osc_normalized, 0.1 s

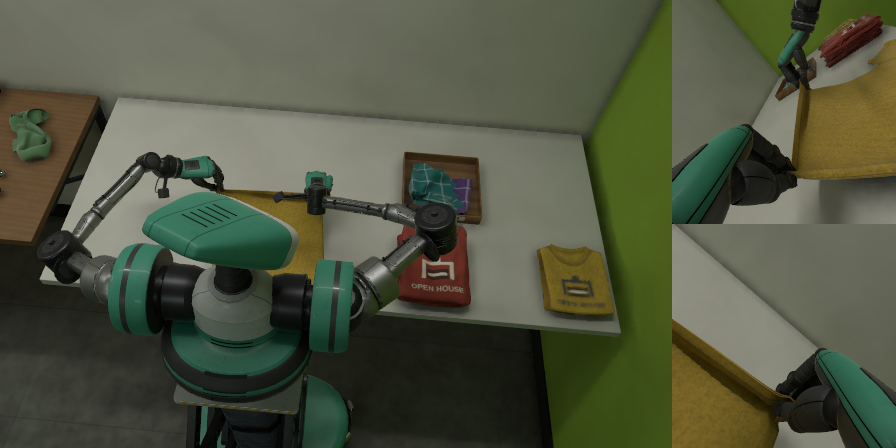R 531 -106 893, 21 2 -98, 97 8 22, 0, tips 15 43 124, 22 53 127, 2 47 125, -13 47 122, -28 49 109. L 530 178 892, 13 -32 -94, -32 88 -34, 0, tips 18 -45 125, 22 -57 127, 5 -46 125, -13 -47 121, -27 -49 109. Base. Camera -513 -232 2262, 57 3 -82, 9 -100 2

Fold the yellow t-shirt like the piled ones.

[0.056, -0.021, -0.030, 0.000, 0.000, 0.000, 1.00, 0.000, 0.000, 0.000, 0.000, 0.000, 0.000, 0.000, 0.000, 0.000, 0.000, 0.000, 0.000, 0.000, 0.000, 0.000, 0.061, -0.025, -0.028, 0.006, 0.004, 0.016, 1.00, 0.000, 0.000, 0.000, 0.000, 0.000, 0.000, 0.000, 0.000, 0.000, 0.000, 0.000, 0.000, 0.000, 0.000, 0.000, 0.000, 0.000, 0.000]
